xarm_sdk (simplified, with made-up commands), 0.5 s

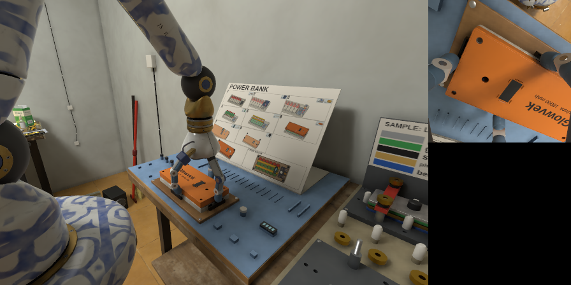R 405 60 905, 1 0 -100, -17 98 0, 103, tips 0 -59 147, 52 29 147, -52 29 147. Base. Camera 197 -349 1184, 48 81 -33, 86 -51 -1
arm.set_servo_cartesian([405.1, 60.1, 905.0, -179.9, 0.4, -170.0])
arm.set_gripper_position(614)
arm.move_thumb(0.0, -59.1, 146.9)
arm.move_index(52.4, 28.7, 146.5)
arm.move_middle(-51.8, 28.6, 146.6)
base.move(0.0, 0.0, 0.0)

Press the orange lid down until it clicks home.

arm.set_servo_cartesian([405.1, 60.0, 904.8, -179.8, 0.5, -170.0])
arm.set_gripper_position(665)
arm.move_thumb(0.0, -63.4, 146.9)
arm.move_index(55.7, 30.9, 146.5)
arm.move_middle(-55.0, 30.9, 146.6)
base.move(0.0, 0.2, 0.0)
